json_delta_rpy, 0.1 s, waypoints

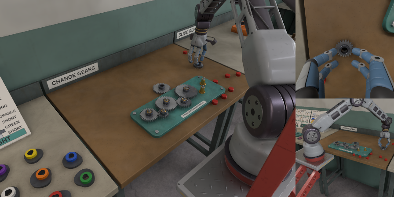R 809 -407 36, 1 0 -100, -22 98 0, 37, tips 19 -26 146, 18 26 146, -18 26 146, -18 -26 146. Base. Camera 169 477 608, 60 -50 -62, -64 -76 0

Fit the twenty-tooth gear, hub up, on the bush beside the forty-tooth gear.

{"arm": {"position": {"x": 0.0, "y": 0.0, "z": -7.0}, "rotation": {"roll": -0.2, "pitch": 0.3, "yaw": -0.6}, "thumb": {"thumb_x": 0.0, "thumb_y": -0.3, "thumb_z": -0.2}, "index": {"index_x": 0.0, "index_y": 0.6, "index_z": 0.1}, "middle": {"middle_x": 0.0, "middle_y": -0.4, "middle_z": 0.1}, "ring": {"ring_x": 0.0, "ring_y": -0.3, "ring_z": 0.1}}, "base": {"forward": 0.0, "left": 0.1, "turn_left": 0.0}}
